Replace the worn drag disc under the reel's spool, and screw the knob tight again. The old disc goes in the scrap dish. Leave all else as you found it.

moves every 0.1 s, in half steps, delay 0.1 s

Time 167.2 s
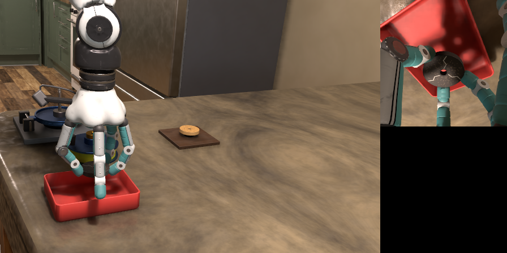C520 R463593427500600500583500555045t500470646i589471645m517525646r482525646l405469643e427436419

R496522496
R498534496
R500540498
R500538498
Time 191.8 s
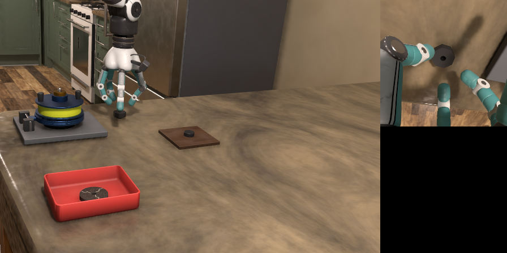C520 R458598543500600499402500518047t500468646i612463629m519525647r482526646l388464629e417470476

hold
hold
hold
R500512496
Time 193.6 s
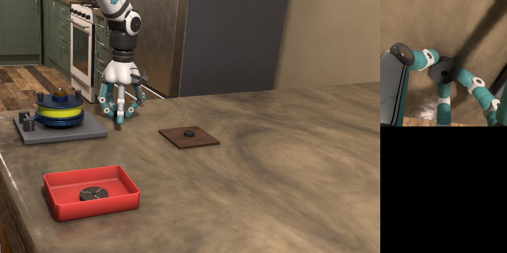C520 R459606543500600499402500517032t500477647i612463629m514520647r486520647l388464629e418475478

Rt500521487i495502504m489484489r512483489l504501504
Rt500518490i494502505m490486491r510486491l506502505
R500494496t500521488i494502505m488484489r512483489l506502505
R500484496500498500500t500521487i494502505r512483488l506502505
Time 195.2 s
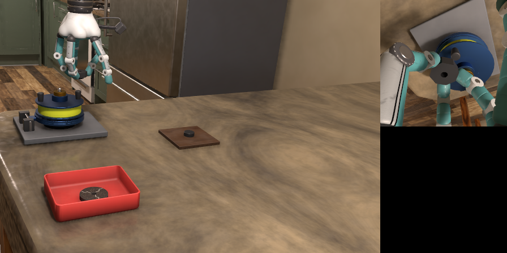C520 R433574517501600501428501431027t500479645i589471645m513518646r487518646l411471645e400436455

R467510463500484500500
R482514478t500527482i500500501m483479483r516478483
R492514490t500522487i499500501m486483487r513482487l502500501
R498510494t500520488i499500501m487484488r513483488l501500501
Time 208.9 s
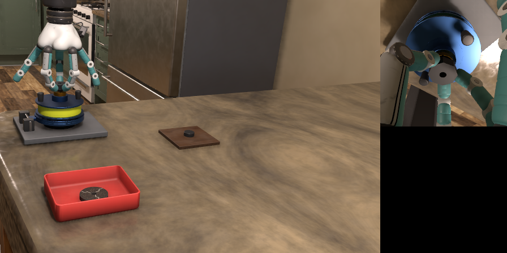C520 R426580509500600500519500402028t500478645i590471645m512517645r487519646l400467640e398435454

R498496498500556500500
R498496498500536500500
R498496498500518500500
R498496498500506500500r514472481
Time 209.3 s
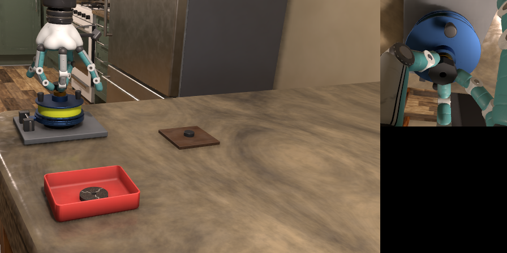C520 R426580508500600500475500403028t500478645i590471645m512517645r487519646l400467640e398435454

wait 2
Rt500516491m492488493r507485492
Rt500499500m500499500r500499500
R498496498502496500500m500501500r500501500
R500498498502492500500
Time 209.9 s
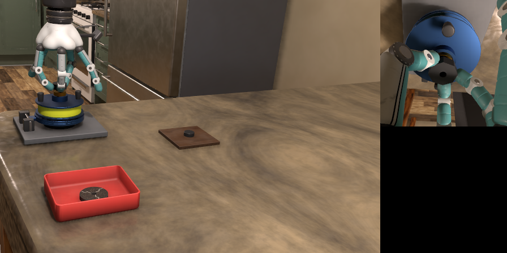C520 R425580508500600500472500404029t500477646i590471645m513518646r487519646l400467640e398435454

R500498498500480500500t500500499m500500499r499500499
R500498498500466500500m500500499r499500499
R500498496500446500500t500497499m502502499r498502499
R500498496500426500500
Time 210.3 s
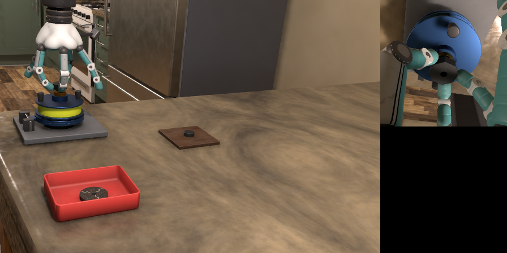C520 R425580509500600500487500401033t500475645i590471645m514520646r486521646l400467640e398435454

R500498498500412500500t500498500r499502500
R500498498500404500500i503499499m501501500l498500499
R500498496500400500500t500499501i513496493m501502501r499501501l494498495
R500498496500398500500t500499501i516494489m502502501l492497493
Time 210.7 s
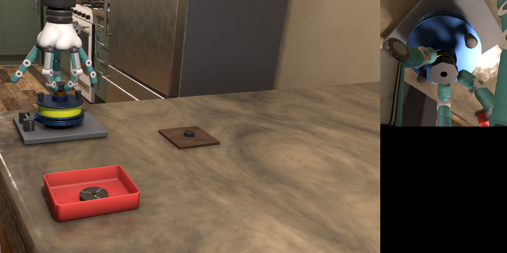C520 R425580509500600500557500418038t500473645i592470645m515522645r484523645l399467640e398435454

R500498496500400502500t500498501i513495490l494498495
R500498498500400502500m501501501l494498495
R502498498500400500500i506498495l495499496
R500498498500400500500r499500500l490497491
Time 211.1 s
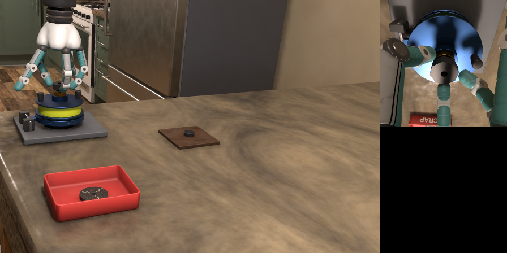C520 R425580509499600500596501472041t500471646i603466638m517523646r484523646l396466637e398435454

R500498498500400500500
R500498496502400500500
R500496496502400500500i504499497l497499498
R500496496500400500500l497499497
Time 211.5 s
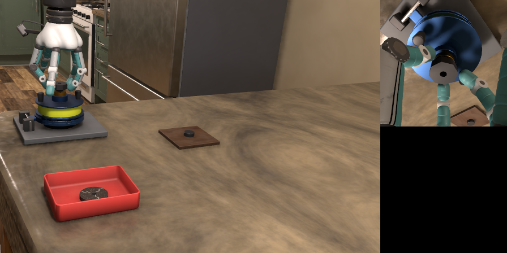C520 R425580509500600500588500547042t500471646i606465636m517524647r483523646l391465632e398435454

R500498498500398500500i504499497l497499497
R500500498500400500500i504499496
R500498498500400500500i504499496
R500498496500400500500
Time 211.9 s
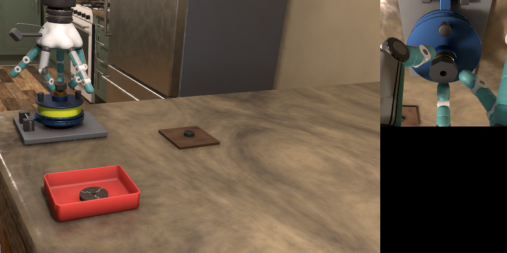C520 R425580509500600500530500595042t500471646i609464633m517524647r483523646l388464629e398435454

R500498496500400500500i503499498
R500498496500400500500
R500498498500400500500i503499497
R500498498500400500500
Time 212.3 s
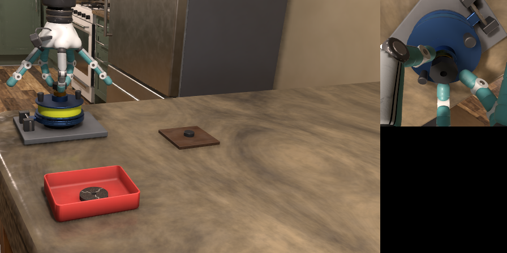C520 R425579508500600500455500589042t500471646i610464631m517524647r483523646l387463629e398435454

R500498498500400500500
R500498496502400500500
R500498496502400500500
R500496496500400500500
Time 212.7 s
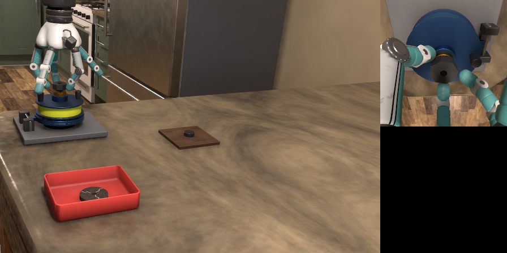C520 R425579509500600500405500532042t500471646i612464630m517524647r483523646l387463629e398435454

R500496496500400500500
R500498498500402500500
R500500498500412500500
R500498496500424500500
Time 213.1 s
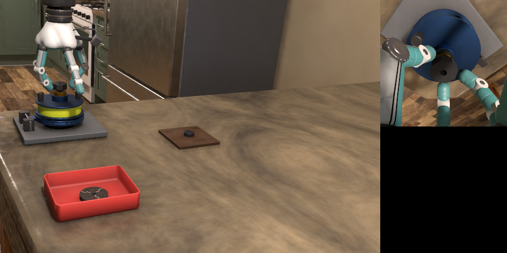C520 R425579509500600500409500458042t500471646i612464630m517524647r483523646l387463629e398435454

R502498496502444500500
R502498496502464500500
R500498496500482500500
R500498498500494500500
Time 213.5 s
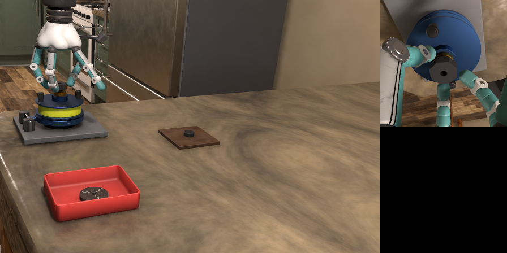C520 R425579508500600501437500423042t500471646i612464630m517524647r483523646l387463629e398435454

R500498498
hold
Rt500501500m499498500r501499500
Rt500504500m497496500r503497500
Rm497496500
R500498498500502500500t500504500m497496500r503496500
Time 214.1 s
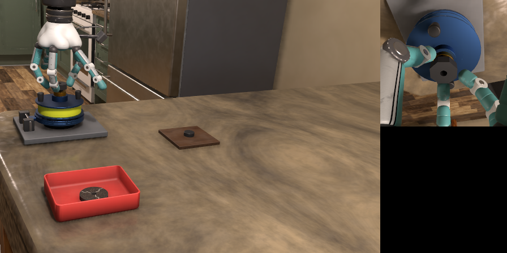C520 R425579509500600500439500421039t500472646i612464630m516522647r484523646l387463629e398435454

R500498498500506500500t500504500m497496500r503496500
R500498496500518500500t500504500m500499499
R500498496500534500500t500507497i499500501m495493496r504494497l502500502
R500500498500556500500t500516491i494502505m490487491r508488492l506502505
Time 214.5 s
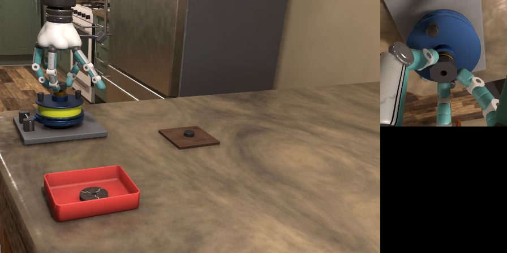C520 R425579508500600500433500425032t500476647i612464630m515520647r486519647l387463629e398435454

R500500498500574500500t500521487m487483489r511484489
R500498498500588500500t500519488i494502505r510486490l506502505
R500496498500596500500t500522486i494502505m485482487r512483488l506502505
R500496498500600500500t500526482i494502505m483479484r515480485l506502505
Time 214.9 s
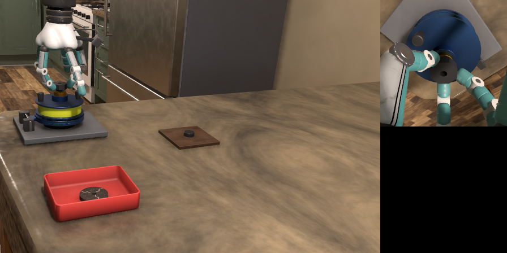C520 R425580508500600500405500470028t500478645i607465634m514518646r487518646l393465634e398435454

R500496498500600498500t500528480i494502504m482477482r516478483l506502504
R500496498500600498500i494502504l506502504
R500496498502600500500t500528480i494502504r517478482l506502504
R500496498502600500500i493502504l507502504
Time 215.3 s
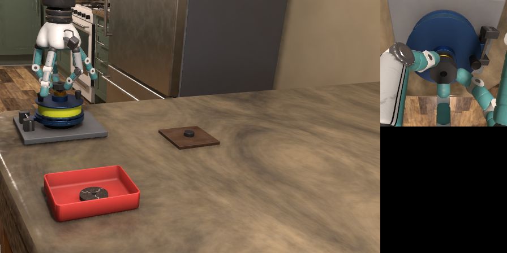C520 R425580508501600499411501545027t500479645i600468640m513518646r487517645l400468640e398435454

R500496498500600500500
R500496498500602500500
R500496498500602500500i497501501m481477481l503501501
R500496498500600500500i497501501l503501501
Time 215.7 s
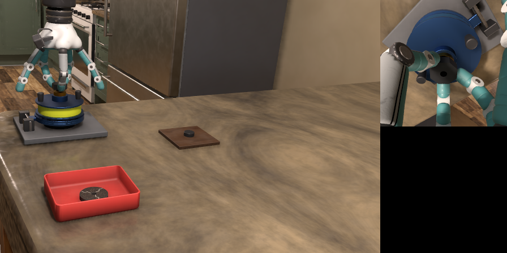C520 R425580508500600500468500595027t500479645i593470643m514518646r487518645l407470643e398435454

R500496498500600500500i497501501m481477482l503501501
R500496498500600500500
R502496498500600500500
R502496496500600500500
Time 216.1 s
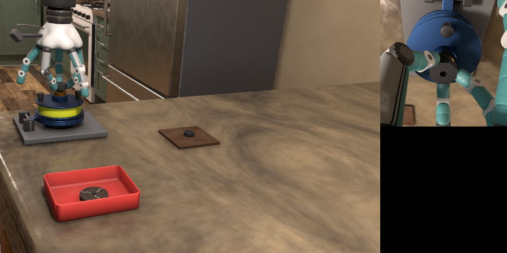C520 R425580509500600499543501590027t500479645i590471645m513518646r487517645l410471645e398435454

R500496496500600500500
R500496496500602500500
R500496496500602500500m482477482r519479482
R500496496500600500500
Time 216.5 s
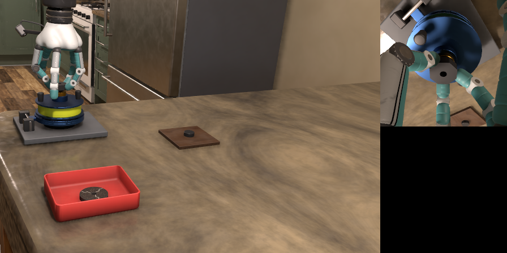C520 R425580509500600500594500535027t500479645i589471645m513518646r487517645l410471645e398435454

R500496496500600500500
R500496496500600500500
R500496496500600500500
R500496496500600500500
